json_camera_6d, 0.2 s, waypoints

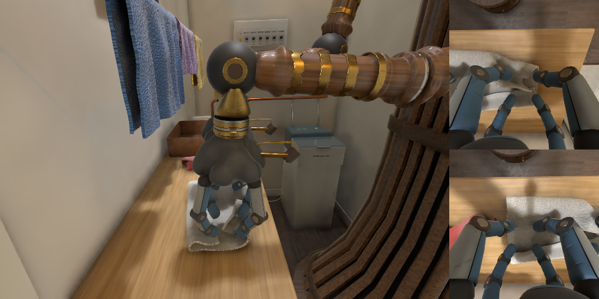R 4 80 611, -2 93 36, -72 24 -65, 54, tips 0 -37 179, 36 0 179, 0 37 179, -37 0 178. L 6 140 450, -2 93 37, 69 28 -66, 54, tips 0 37 179, 43 0 179, 0 -37 179, -37 0 179. Base. Camera 1202, -3 -93 -36
{"right": {"position": [0.004, 0.080, 0.611], "rotation": [0.695, 0.273, -0.665, -0.719, 0.240, -0.653], "gripper": 0.054, "thumb": [0.000, -0.037, 0.179], "index": [0.036, 0.000, 0.179], "middle": [0.000, 0.037, 0.179], "ring": [-0.037, 0.000, 0.178]}, "left": {"position": [0.006, 0.140, 0.450], "rotation": [0.720, -0.239, 0.652, 0.694, 0.280, -0.663], "gripper": 0.054, "thumb": [0.000, 0.037, 0.179], "index": [0.043, 0.000, 0.179], "middle": [0.000, -0.037, 0.179], "ring": [-0.037, 0.000, 0.179]}, "base": [0.000, 0.000, 0.000]}

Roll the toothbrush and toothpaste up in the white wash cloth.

{"right": {"position": [-0.002, 0.080, 0.611], "rotation": [0.695, 0.269, -0.667, -0.719, 0.240, -0.652], "gripper": 0.060, "thumb": [0.000, -0.040, 0.179], "index": [0.040, 0.000, 0.179], "middle": [0.000, 0.040, 0.179], "ring": [-0.040, 0.000, 0.179]}, "left": {"position": [0.000, 0.142, 0.451], "rotation": [0.720, -0.239, 0.652, 0.694, 0.281, -0.663], "gripper": 0.061, "thumb": [0.000, 0.041, 0.179], "index": [0.047, 0.000, 0.179], "middle": [0.000, -0.041, 0.179], "ring": [-0.041, 0.000, 0.179]}, "base": [0.000, 0.000, 0.000]}
